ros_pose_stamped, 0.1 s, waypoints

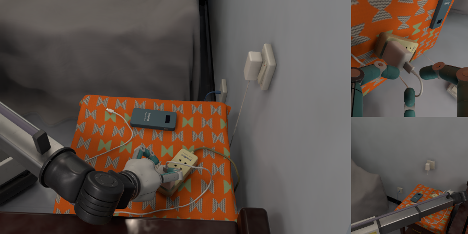R 884 353 665, -16 78 -61, -10 60 79, 35, tips 0 -26 133, 22 13 133, -22 13 132. Camera 1221 9 1382, -45 50 -74, 69 72 6
pose: {position: {x: 0.8844, y: 0.3528, z: 0.6655}, orientation: {x: 0.080, y: -0.894, z: -0.439, w: 0.049}}
gripper: {position: 0.0348}
thumb: {thumb_x: 0.0000, thumb_y: -0.0255, thumb_z: 0.1330}
index: {index_x: 0.0217, index_y: 0.0129, index_z: 0.1328}
middle: {middle_x: -0.0219, middle_y: 0.0129, middle_z: 0.1324}

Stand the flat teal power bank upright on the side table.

pose: {position: {x: 0.8845, y: 0.3529, z: 0.7037}, orientation: {x: 0.079, y: -0.895, z: -0.436, w: 0.050}}
gripper: {position: 0.0353}
thumb: {thumb_x: 0.0000, thumb_y: -0.0258, thumb_z: 0.1331}
index: {index_x: 0.0223, index_y: 0.0128, index_z: 0.1329}
middle: {middle_x: -0.0219, middle_y: 0.0131, middle_z: 0.1323}
